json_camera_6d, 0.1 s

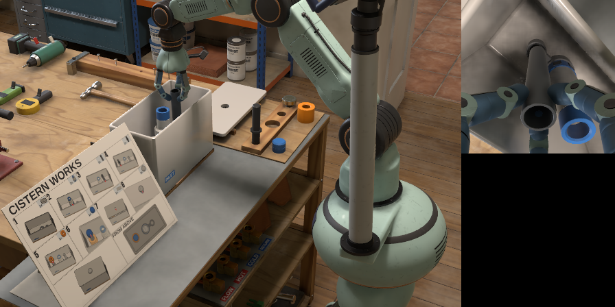R -158 -168 1973, 2 83 55, -25 54 -81, 20, tips 0 -17 145, 15 9 145, -16 10 145. Base. Camera 1162, -1 -84 -55
{"arm": {"position": [-0.158, -0.168, 1.973], "rotation": [0.969, 0.119, -0.218, -0.248, 0.538, -0.806], "gripper": 0.020, "thumb": [0.000, -0.017, 0.145], "index": [0.015, 0.009, 0.145], "middle": [-0.016, 0.010, 0.145]}, "base": [0.000, 0.000, 0.000]}

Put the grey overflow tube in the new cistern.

{"arm": {"position": [-0.157, -0.167, 1.974], "rotation": [0.969, 0.122, -0.216, -0.248, 0.538, -0.806], "gripper": 0.035, "thumb": [0.000, 0.017, 0.120], "index": [-0.025, -0.016, 0.105], "middle": [0.026, -0.014, 0.104]}, "base": [0.000, 0.000, 0.000]}
